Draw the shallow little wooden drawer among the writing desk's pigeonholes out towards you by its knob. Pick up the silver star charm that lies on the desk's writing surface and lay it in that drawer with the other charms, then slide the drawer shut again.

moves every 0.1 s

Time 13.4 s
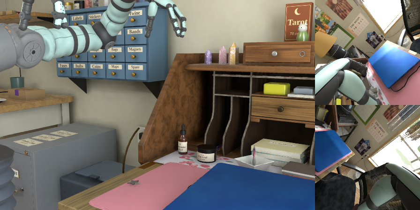C509 R453488391500600500583500444081t513490603i518589604m503590605e387433346 L504488473500600500417500556081t513510603i518411604m503410605e453485538

R498499500 L498498500
L500499500
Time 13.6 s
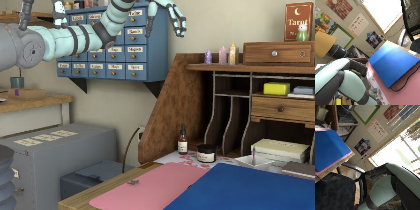C509 R453488391500600500583500444081t513490603i518589604m503590605e387433346 L504488473500600500417500556081t513510603i518411604m503410605e453485538

L509502503501499498500
L522508508502497495500e504508498
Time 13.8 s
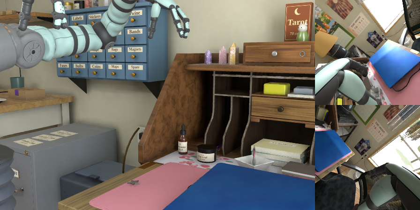C509 R453488391500600500583500444081t513490603i518589604m503590605e387433346 L506489473501600501417500556081t513510603i518411604m503410605e453485538

L535516512505495492500e508515496
L546523516508494490500e510515494
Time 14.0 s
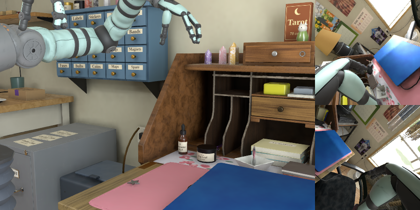C509 R453488392500600500583500444081t513490603i518589604m503590605e387433346 L516494477508600506415504552081t513510603i518411604m503410605e455489537

L553529518512495488500e513518492
Re501501500 L555534518516496487500e515521488
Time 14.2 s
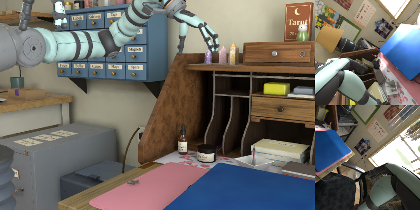C509 R453488392500600500583500444081t513490603i518589604m503590605e387433346 L526499481514598513413505550081t513510603i518411604m503410605e457492536

L553535516520498487500e518521484
L549532512523501487500e517520483
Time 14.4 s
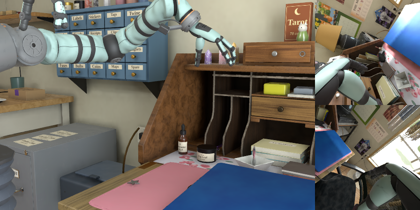C509 R453488392500600500583500444081t513490603i518589604m503590605e387433346 L541509486523592532413505550081t513510603i518411604m503410605e461496532

L542528507524503487500
L533521503522504488500
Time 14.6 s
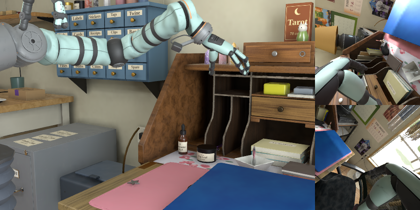C509 R453488391500600500583500444081t513490603i518589604m503590605e387432346 L551515488532582547415503552081t513510603i518411604m503410605e465500529

L524515500519504491500
L515508498514503494500e508505490
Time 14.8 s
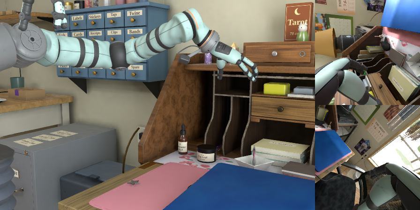C509 R453488392500600500583500444081t513490603i518589604m503590605e387433346 L556518488537574556417500555081t513510603i518411604m503410605e467502525

L507502498507502496500
L501499499502501498500
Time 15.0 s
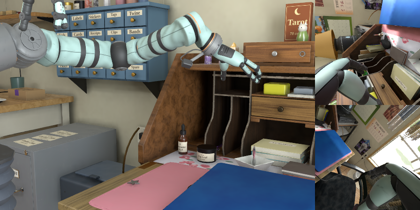C509 R453488391500600500583500444081t513490603i518589604m503590605e387433346 L557519488539571558417500556081t513510603i518411604m503410605e468502524

R498498500 L498498500
hold
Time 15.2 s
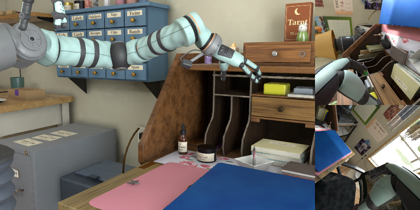C509 R453488392500600500583500444081t513490603i518589604m503590605e387433346 L557519488540571558417500556081t513510603i518411604m503410605e468502524

hold
hold
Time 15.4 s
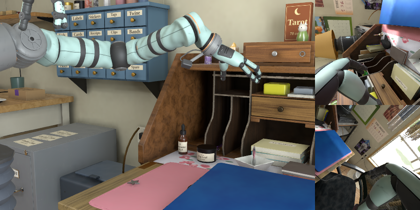C509 R453488392500600500583500444081t513490603i518589604m503590605e387433346 L557519488540571558417500556081t513510603i518411604m503410605e468502524

hold
L497496500
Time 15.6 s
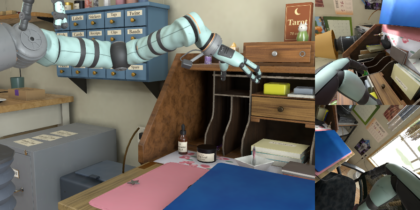C509 R453488391500600500583500444081t513490603i518589604m503590605e387433346 L557519488540571558417500556081t513510603i518411604m503410605e468502524

hold
hold
